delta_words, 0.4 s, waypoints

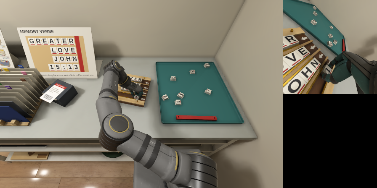R -25 596 441, -1 100 0, 97 1 -24, 11, tips 13 22 104, 13 56 105, 5 38 53. Base. Head 0 53. Camera 634, 0 79 61, 100 0 0

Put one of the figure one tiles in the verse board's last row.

R left 9 down 1 away 3 tipaway 0 close 11t501512497i501488497m500500501 B500500500
